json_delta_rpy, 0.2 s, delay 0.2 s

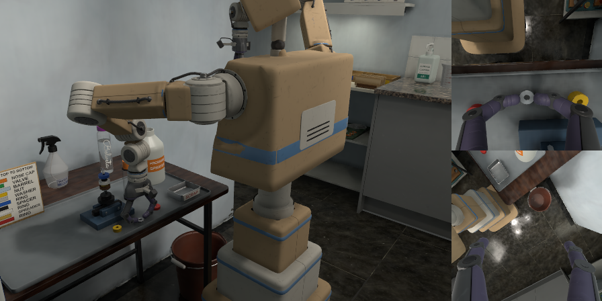R 355 -255 401, 0 0 -100, 79 -61 0, 126, tips 0 -74 146, 0 74 147. L 335 255 6, 0 0 -100, 0 100 0, 19, tips 0 18 130, 0 -18 130. Base. Camera -536 884 645, 60 -72 -35, -76 -64 2

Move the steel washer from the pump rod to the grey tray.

{"left": {"thumb": {"thumb_x": 0.0, "thumb_y": 4.1, "thumb_z": 1.5}, "index": {"index_x": 0.0, "index_y": -4.2, "index_z": 1.7}}}
